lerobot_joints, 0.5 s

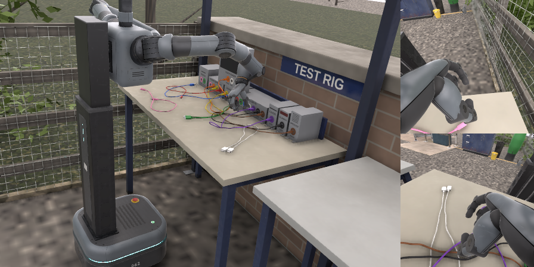R joints 90 56 -113 71 -74 102 32, 503 -333 938, 7 -46 -89, -100 -3 -6, 20, tips 17 21 108, 26 72 109, 6 44 75, -13 40 66. L joints 98 111 -119 119 -87 102 44, 281 440 989, 5 47 -88, 97 19 16, 18, tips 17 -22 108, 26 -70 109, 6 -44 75, -13 -40 67. Torso joints 676. Base. Camera -629 -1621 1568, 52 75 -41, 83 -55 7
{"right_j1.pos": 89.6, "right_j2.pos": 56.1, "right_j3.pos": -112.6, "right_j4.pos": 70.8, "right_j5.pos": -73.7, "right_j6.pos": 101.9, "right_j7.pos": 32.4, "right_grip.pos": 21, "right_thumb_x.pos": 17.1, "right_thumb_y.pos": 21.3, "right_thumb_z.pos": 107.7, "right_index_x.pos": 26.2, "right_index_y.pos": 71.7, "right_index_z.pos": 109.0, "right_middle_x.pos": 5.6, "right_middle_y.pos": 43.9, "right_middle_z.pos": 74.6, "right_ring_x.pos": -13.1, "right_ring_y.pos": 40.1, "right_ring_z.pos": 66.5, "left_j1.pos": 97.6, "left_j2.pos": 110.5, "left_j3.pos": -118.7, "left_j4.pos": 119.2, "left_j5.pos": -86.8, "left_j6.pos": 101.6, "left_j7.pos": 43.9, "left_grip.pos": 19, "left_thumb_x.pos": 17.4, "left_thumb_y.pos": -22.4, "left_thumb_z.pos": 107.9, "left_index_x.pos": 26.1, "left_index_y.pos": -70.2, "left_index_z.pos": 109.2, "left_middle_x.pos": 5.6, "left_middle_y.pos": -43.7, "left_middle_z.pos": 74.9, "left_ring_x.pos": -13.1, "left_ring_y.pos": -39.8, "left_ring_z.pos": 66.6, "t1.pos": 676.1, "forward.pos": 0.0, "left.pos": 0.0, "turn_left.pos": 0.0}

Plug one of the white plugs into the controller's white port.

{"right_j1.pos": 84.6, "right_j2.pos": 71.6, "right_j3.pos": -112.6, "right_j4.pos": 75.7, "right_j5.pos": -62.9, "right_j6.pos": 99.3, "right_j7.pos": 49.4, "right_grip.pos": 21, "right_thumb_x.pos": 17.1, "right_thumb_y.pos": 21.3, "right_thumb_z.pos": 107.4, "right_index_x.pos": 26.6, "right_index_y.pos": 71.7, "right_index_z.pos": 109.0, "right_middle_x.pos": 5.6, "right_middle_y.pos": 44.2, "right_middle_z.pos": 74.3, "right_ring_x.pos": -13.5, "right_ring_y.pos": 40.1, "right_ring_z.pos": 65.7, "left_j1.pos": 97.5, "left_j2.pos": 110.5, "left_j3.pos": -118.7, "left_j4.pos": 119.3, "left_j5.pos": -86.8, "left_j6.pos": 101.6, "left_j7.pos": 43.9, "left_grip.pos": 19, "left_thumb_x.pos": 17.6, "left_thumb_y.pos": -22.0, "left_thumb_z.pos": 107.8, "left_index_x.pos": 26.6, "left_index_y.pos": -70.2, "left_index_z.pos": 109.1, "left_middle_x.pos": 5.6, "left_middle_y.pos": -43.3, "left_middle_z.pos": 74.7, "left_ring_x.pos": -13.3, "left_ring_y.pos": -39.7, "left_ring_z.pos": 66.3, "t1.pos": 676.3, "forward.pos": 0.0, "left.pos": 0.0, "turn_left.pos": 0.0}
